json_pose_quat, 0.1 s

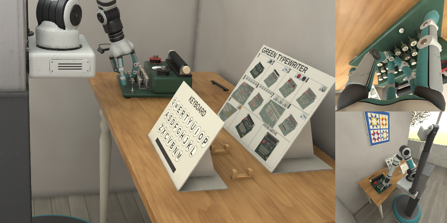R 352 265 61, 37 -3 -93, 92 -10 37, 11, tips 0 -13 146, 100 -33 140, 8 11 146, -8 11 147, -102 -33 139. Base. Camera -42 -1616 580, 27 91 -33, 96 -26 7
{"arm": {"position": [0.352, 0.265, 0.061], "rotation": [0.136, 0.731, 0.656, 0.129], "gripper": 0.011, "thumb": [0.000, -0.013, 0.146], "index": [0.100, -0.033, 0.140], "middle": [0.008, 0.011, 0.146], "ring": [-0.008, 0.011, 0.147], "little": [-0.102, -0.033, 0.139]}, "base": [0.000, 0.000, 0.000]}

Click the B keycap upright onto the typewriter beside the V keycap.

{"arm": {"position": [0.352, 0.265, 0.057], "gripper": 0.000, "thumb": [0.000, -0.009, 0.145], "index": [0.104, -0.034, 0.136], "middle": [0.006, 0.009, 0.145], "ring": [-0.006, 0.008, 0.145], "little": [-0.101, -0.033, 0.139]}}
